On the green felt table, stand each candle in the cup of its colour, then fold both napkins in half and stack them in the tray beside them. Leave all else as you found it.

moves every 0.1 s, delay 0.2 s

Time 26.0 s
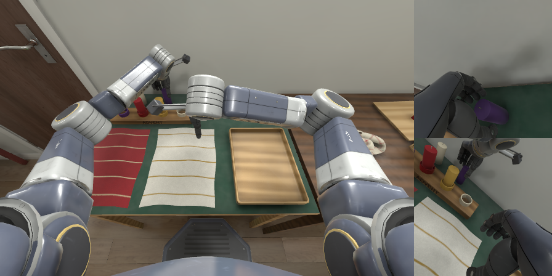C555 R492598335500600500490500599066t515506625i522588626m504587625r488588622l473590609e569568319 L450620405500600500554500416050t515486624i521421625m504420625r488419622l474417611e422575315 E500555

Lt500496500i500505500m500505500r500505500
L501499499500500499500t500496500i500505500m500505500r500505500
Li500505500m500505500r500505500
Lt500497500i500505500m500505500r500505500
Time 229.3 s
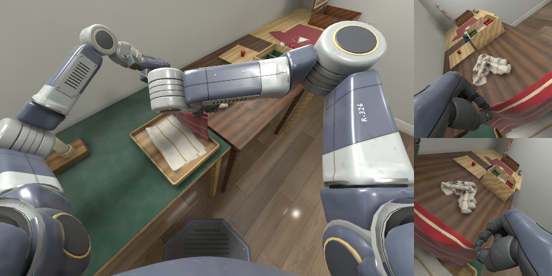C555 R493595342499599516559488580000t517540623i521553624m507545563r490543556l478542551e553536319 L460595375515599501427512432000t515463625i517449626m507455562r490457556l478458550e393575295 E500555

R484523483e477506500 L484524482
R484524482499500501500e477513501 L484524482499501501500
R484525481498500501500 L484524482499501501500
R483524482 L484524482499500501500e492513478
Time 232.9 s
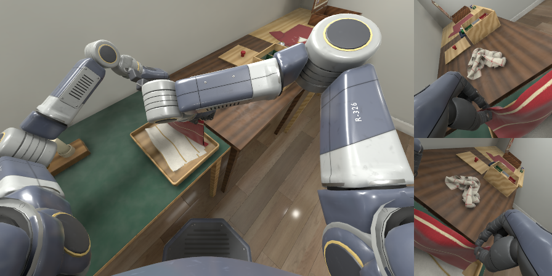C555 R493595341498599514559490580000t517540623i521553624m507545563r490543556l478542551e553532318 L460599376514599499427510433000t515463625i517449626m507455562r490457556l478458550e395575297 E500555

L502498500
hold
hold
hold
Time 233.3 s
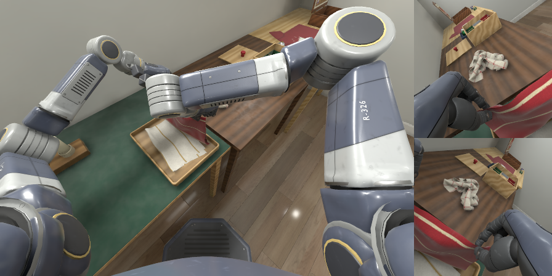C555 R493595342498599515559490580000t517540623i521553624m507545563r490543556l478542551e554531318 L461599377514599500427510433000t515463625i517449626m507455562r490457556l478458550e396575298 E500555

hold
L501500499
hold
L500500499
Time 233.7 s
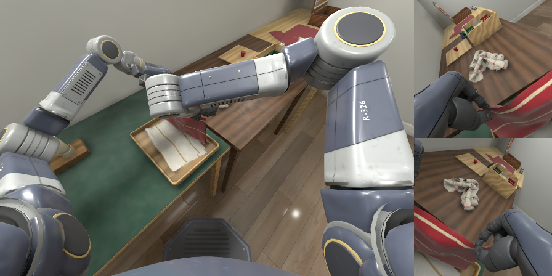C555 R493595342498599515559490580000t517540623i521553624m507545563r490543556l478542551e554531318 L461599377514599500427510433000t515463625i517449626m507455562r490457556l478458550e396575298 E500555

hold
hold
hold
hold
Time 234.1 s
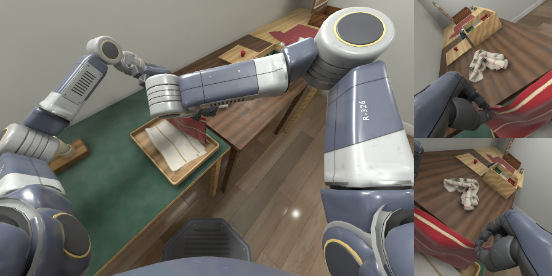C555 R493595342498599515559490580000t517540623i521553624m507545563r490543556l478542551e554531318 L461599377514599500427510433000t515463625i517449626m507455562r490457556l478458550e396575298 E500555

hold
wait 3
R501505500 L500504498500499500500
R501511499 L499510496
R499515497 L497514494e496507493
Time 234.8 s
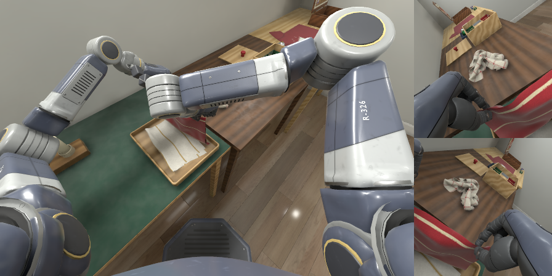C555 R493596342498599514559490580000t517540623i521553624m507545563r490543556l478542551e554531318 L461601376514599500427510432000t515463625i517449626m507455562r490457556l478458550e395575297 E500555

R496517494 L494515492e495508491
R492518490499500500500 L491517489e494511488
R489519487 L488519487
R487521485 L486520485499500501500
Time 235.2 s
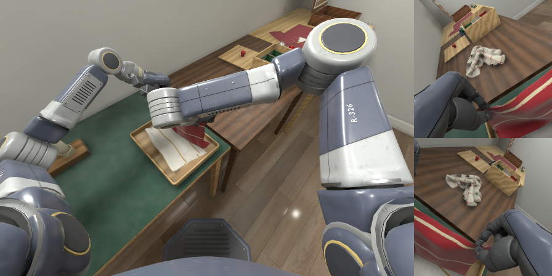C555 R491603340498599514559490580000t517540623i521553624m507545563r490543556l478542551e550536319 L458607373514599500427510432000t515463625i517449626m507455562r490457556l478458550e393580293 E500555

R484523482499500501500 L485521483
R483524481e476515500 L485522483
R483525481499500501500 L484521482499501501500
R482524480 L484520482
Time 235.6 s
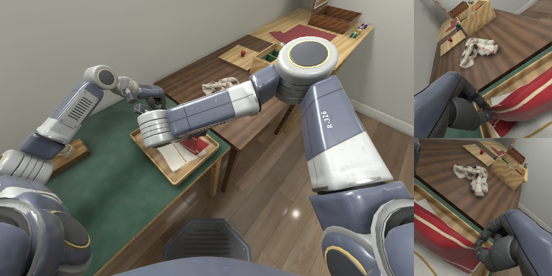C555 R483615332497599513559492580000t517540623i521553624m507545563r490543556l478542551e541543320 L450618366513599499427509432000t515463625i517449626m507455562r490457556l478458550e390587284 E500555

R483523481499500501500 L485519483499500501500e494509480
R484520482 L485516483499500501500
R484518482499500501500 L486513484499500501500
R486515484499500501500 L488512486499500501500
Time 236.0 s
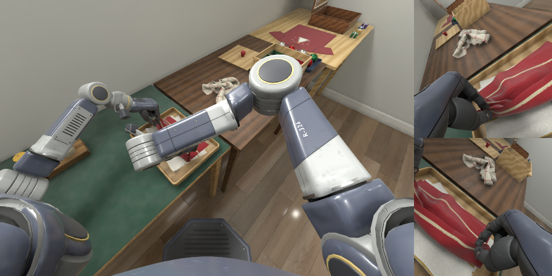C555 R475625324496599511559493581000t517540623i521553624m507545563r490543556l478542551e531550319 L443626358512599497427507432000t515463625i517449626m507455562r490457556l478458550e387591275 E500555

R488512487499500501500 L490509488499500501500
R493506492 L494504492
hold
R501499499
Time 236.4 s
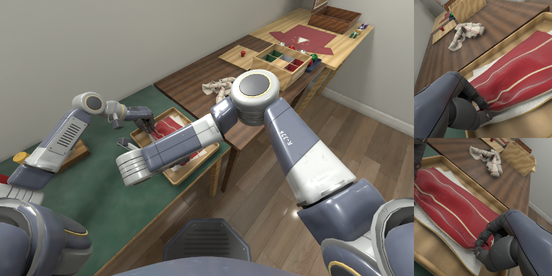C554 R471629319495599510559495581000t517540623i521553624m507545563r490543556l478542551e525555317 L439629354511599496427506432000t515463625i517449626m507455562r490457556l478458550e387594269 E500555

hold
hold
hold
R504494502e503494501 L503495503500501501500
R509488506e509489503 L506489507
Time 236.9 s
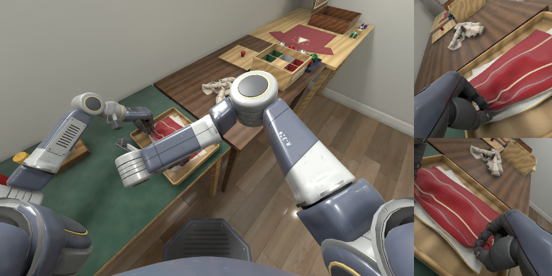C555 R471629319495599510559495581000t517540623i521553624m507545563r490543556l478542551e525555317 L439629354511599496427506432000t515463625i517449626m507455562r490457556l478458550e387594269 E500555

R514482512501499500500e517485505 L510483510501500500500
R517477516e521482505 L514478512
R519473517501500499500 L516474514
R520471517 L517473515501500499500
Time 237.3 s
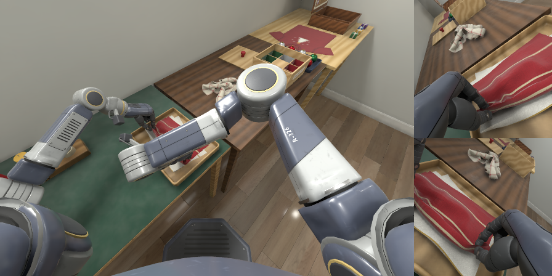C555 R475623323495599511558494581000t517540623i521553624m507545563r490543556l478542551e532548319 L442624358511599496426506433000t515463625i517449626m507455562r490457556l478458550e387590276 E500555

R519470517501501500500 L516473514e504484520
R518470517501501499500 L515472513501500499500e504482519
R517471515501500499500 L514473512502500499500
R515472513 L512475510
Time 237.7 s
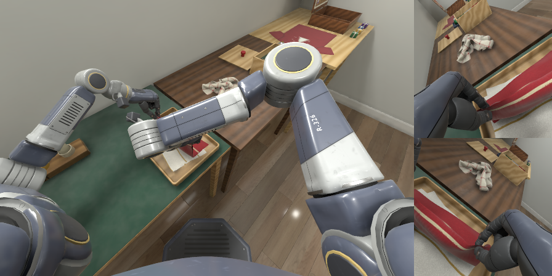C555 R483611331496599512559493581000t517540623i521553624m507545563r490543556l478542551e542540320 L449612365512599497426507433000t515463625i517449626m507455562r490457556l478458550e389582285 E500555

R512476511501500499500 L511478508501499499500
R510480508502500499500e509486496 L509481507
R507485505 L506486504501500499500
R505489503 L504490501
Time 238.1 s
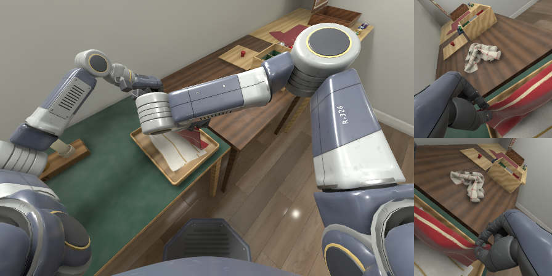C555 R489600337497599513559491581000t517540623i521553624m507545563r490543556l478542551e549534319 L454602369513599499427509432000t515463625i517449626m507455562r490457556l478458550e390578291 E500555

R504494501501500499500 L502495500
R502498500
hold
hold
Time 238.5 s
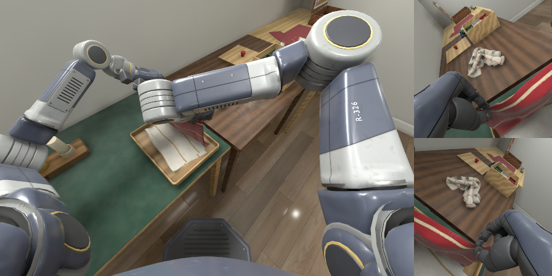C555 R491596339498599515558489580000t517540623i521553624m507545563r490543556l478542551e550532318 L455599371514599500427510432000t515463625i517449626m507455562r490457556l478458550e391576292 E500555

hold
hold
hold
hold
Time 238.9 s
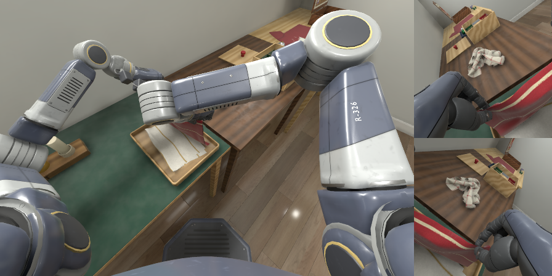C555 R490596339498599515558489580000t517540623i521553624m507545563r490543556l478542551e550532318 L455599371514599500427510432000t515463625i517449626m507455562r490457556l478458550e391576292 E500555

hold
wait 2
R499506497500501501500 L499505498
R496513495499501501500 L498511497500500499500
R494517493 L496514495e497508492
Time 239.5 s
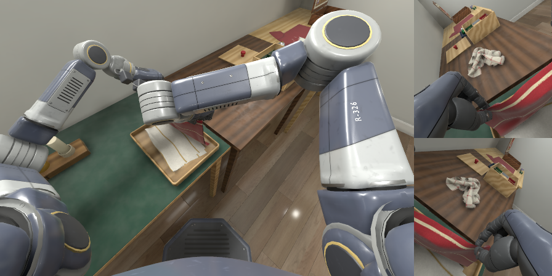C555 R490597339498599515559489580000t517540623i521553624m507545563r490543556l478542551e550533319 L455600370514599500427510432000t515463625i517449626m507455562r490457556l478458550e391577291 E500555

R492517491 L494514492
R489517487 L491514489
R487518485500500501500 L488515487499500501500
R486520484499500501500e481512500 L487517484
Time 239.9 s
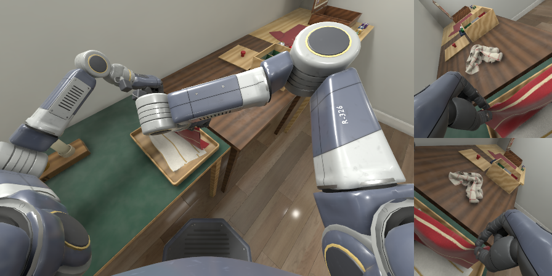C555 R487604336498599514559490580000t517540623i521553624m507545563r490543556l478542551e544538320 L452606368515599500427511432000t515463625i517449626m507455562r490457556l478458550e389581286 E500555

R485522483499500501500e479512499 L486518483499500501500
R484522482499500501500 L485519483
R485521482499500501500 L485519484499500501500
R485521484 L486520484
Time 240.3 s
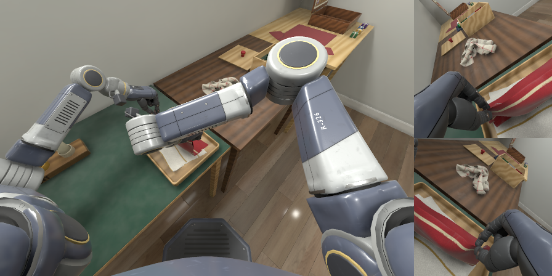C555 R479614328496599512559492580000t517540623i521553624m507545563r490543556l478542551e535544319 L445615361514599498427509432000t515463625i517449626m507455562r490457556l478458550e387587278 E500555

R486521484499500501500 L487520485499501502500e497509482
R487520485 L488519487e497506485
R488518486499499501500 L490517488499500501500
R489515488499499501500 L492515490499500501500
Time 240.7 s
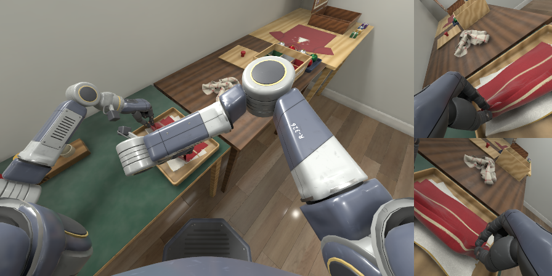C555 R473623322496599511559494580000t517540623i521553624m507545563r490543556l478542551e527551318 L440623355512599497426507433000t515463625i517449626m507455562r490457556l478458550e386592270 E500555

R492512491499500501500 L494512493
R496507494 L497507496
hold
hold
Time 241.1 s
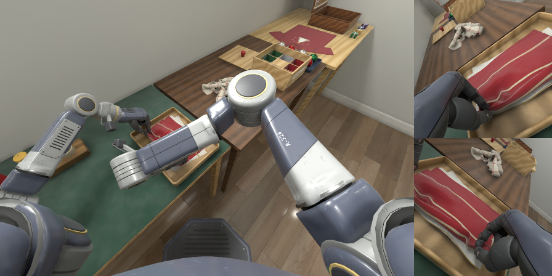C554 R469629317495599510559495581000t517540623i521553624m507545563r490543556l478542551e523556316 L436629352511599496426506433000t515463625i517449626m507455562r490457556l478458550e386595266 E500555

hold
L501499499
hold
R501500499t500507497i498492496m500499502r500499501l500499501 L500499498t502485494i502513495m500501503r500501502l500501501
R501500499501500500500t499492501i496507500m500498507r500498506l501498505e498497499 L500499498500500501500t500502498i499492500m500502507r500501504l501501503
R501500498t499483502i496518501m500499507r500498508l500499505 L499499497t500514499i498479501m500500508r500502508l501502508
